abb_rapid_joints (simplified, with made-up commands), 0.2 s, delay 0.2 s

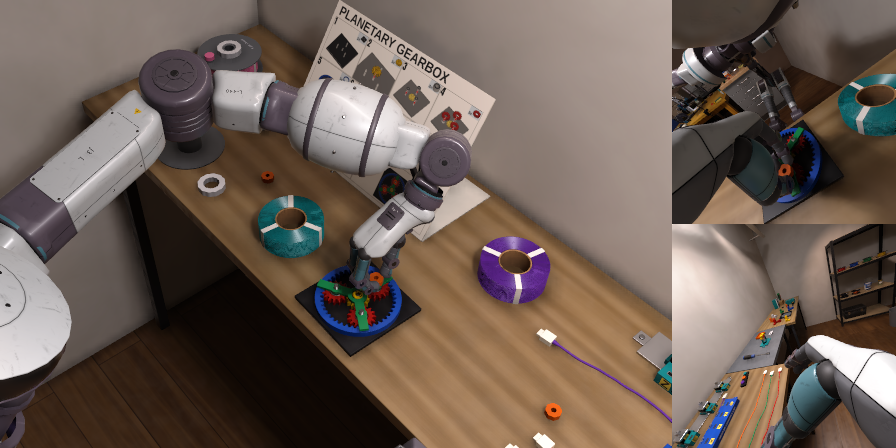R joints 20 104 34 138 -127 90 -27, 647 -413 273, 77 14 -62, 16 -99 -2, 119, tips 21 -14 152, 30 130 154, 6 130 155. L joints 138 34 -107 76 133 -104 -125, 749 188 54, 1 -2 -100, 97 24 0, 15, tips 21 -40 152, 34 -75 154, 9 -75 154. Torso joints 291. Base. Camera 318 -625 1143, 27 63 -72, 92 -39 0
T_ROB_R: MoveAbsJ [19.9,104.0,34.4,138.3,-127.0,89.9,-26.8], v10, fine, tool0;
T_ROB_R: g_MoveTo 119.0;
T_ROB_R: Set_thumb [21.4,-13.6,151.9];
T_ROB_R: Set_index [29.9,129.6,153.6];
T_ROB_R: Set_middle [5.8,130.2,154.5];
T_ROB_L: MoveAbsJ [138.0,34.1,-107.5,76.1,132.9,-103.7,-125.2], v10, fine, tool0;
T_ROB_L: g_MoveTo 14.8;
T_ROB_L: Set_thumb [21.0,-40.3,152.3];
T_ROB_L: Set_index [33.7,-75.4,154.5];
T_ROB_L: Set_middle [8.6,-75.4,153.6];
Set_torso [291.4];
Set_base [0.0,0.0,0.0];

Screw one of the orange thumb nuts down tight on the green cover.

T_ROB_R: MoveAbsJ [19.8,104.0,34.4,138.3,-127.0,89.8,-26.7], v10, fine, tool0;
T_ROB_R: Set_thumb [21.2,-13.5,151.9];
T_ROB_R: Set_middle [5.7,130.2,154.5];
T_ROB_L: MoveAbsJ [141.4,28.5,-112.1,81.0,117.4,-113.6,-161.9], v150, fine, tool0;
T_ROB_L: g_MoveTo 1.5;
T_ROB_L: Set_thumb [21.0,-41.0,152.4];
T_ROB_L: Set_index [33.7,-76.2,154.4];
T_ROB_L: Set_middle [8.6,-76.2,153.5];
Set_base [0.1,0.1,0.0];
